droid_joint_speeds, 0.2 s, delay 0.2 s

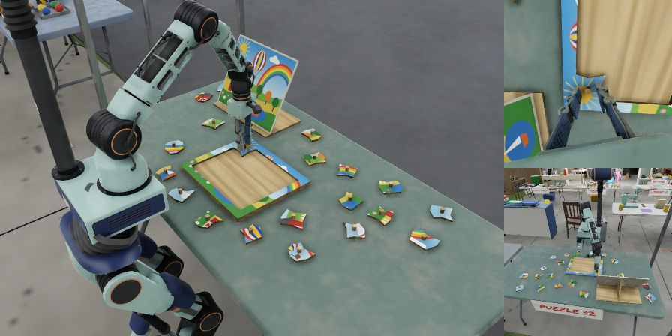R joints -6 49 17 94 -21 40 -76, 537 163 46, 0 -1 -100, -94 -33 0, 34. Torso joints 329. Base. Camera -284 -1068 1019, 46 66 -59, 81 -59 -3

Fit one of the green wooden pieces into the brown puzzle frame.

[0.27, -0.21, -0.08, 0.05, 0.19, 0.12, 0.15, 0.75, -0.001, 0.000, 0.000, 0.00]
